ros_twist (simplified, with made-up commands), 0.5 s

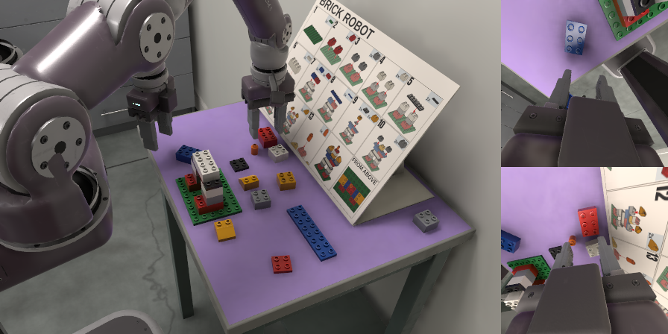R 516 15 58, 1 0 -100, 97 -26 1, 46. L 313 110 62, 0 0 -100, -85 -53 0, 45. Base. Camera 40 -610 649, 43 61 -67, 83 -56 2

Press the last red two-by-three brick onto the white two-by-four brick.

right_twist: {linear: {x: 0.032, y: 0.045, z: -0.006}, angular: {x: 0.00, y: 0.02, z: 0.00}}
right_gripper: {position: 0.046}
left_twist: {linear: {x: 0.001, y: 0.000, z: -0.001}, angular: {x: 0.00, y: 0.00, z: 0.00}}
left_gripper: {position: 0.045}
cmd_vel: {linear: {x: 0.000, y: 0.000}, angular: {z: 0.000}}
